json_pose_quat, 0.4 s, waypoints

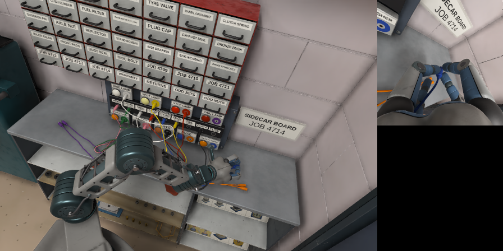R 579 -348 841, 73 -57 -38, -57 -81 11, 6, tips 0 -12 156, 21 0 157, 0 13 156, -47 0 164. Base. Camera -83 -232 1644, 70 12 -70, 30 -94 14
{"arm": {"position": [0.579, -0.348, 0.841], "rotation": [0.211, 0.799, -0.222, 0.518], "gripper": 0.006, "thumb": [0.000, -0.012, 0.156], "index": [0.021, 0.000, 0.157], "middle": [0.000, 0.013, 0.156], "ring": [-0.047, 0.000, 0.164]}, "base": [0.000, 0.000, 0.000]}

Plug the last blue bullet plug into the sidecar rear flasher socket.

{"arm": {"position": [0.604, -0.299, 0.809], "rotation": [0.249, 0.786, -0.005, 0.567], "gripper": 0.000, "thumb": [0.000, 0.015, 0.139], "index": [0.020, 0.000, 0.157], "middle": [0.000, -0.028, 0.122], "ring": [-0.046, 0.000, 0.164]}}
